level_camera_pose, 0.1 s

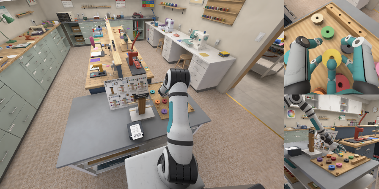R 253 782 797, 28 71 65, 31 57 -76, 57, tips 0 -53 147, 50 -17 147, 21 29 148, 13 -17 94, -33 -10 148. Base. Camera 844, 0 71 70, 100 0 0
R563696449528571565531557424057t500500500i500500500m500500500r500500500l500500500 B500500500

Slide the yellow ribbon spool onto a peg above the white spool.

R563693449528571565532557424042m495496498l506503498
